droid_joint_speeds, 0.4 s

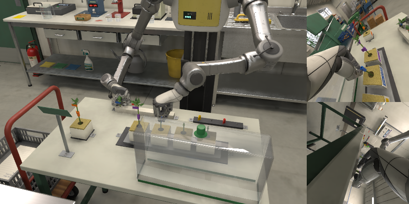R joints -18 30 -7 76 -41 57 -29, 453 -352 36, 97 18 -14, -17 98 5, 10, tips 17 32 122, 18 69 123, 6 47 80, -11 43 71. L joints 55 25 -66 88 53 -45 5, 663 -72 143, 8 -8 -99, -42 90 -11, 0, tips 17 -42 134, 18 -56 136, 7 -48 68, -11 -47 60. Torso joints 858. Base. Camera 1500 142 776, -81 -24 -54, -27 96 -3

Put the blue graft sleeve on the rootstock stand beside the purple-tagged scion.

[0.00, 0.00, 0.00, 0.00, 0.00, 0.00, 0.00, 0.91, 0.000, 0.000, 0.000, 0.000, 0.000, 0.000, 0.000, 0.000, 0.000, 0.000, 0.000, 0.000, 0.00, 0.00, 0.00, -0.01, 0.00, 0.01, -0.01, 1.00, 0.000, 0.000, 0.000, 0.000, 0.000, 0.000, 0.000, 0.000, 0.000, 0.000, 0.000, 0.000, 0.000, 0.000, 0.000, 0.000]
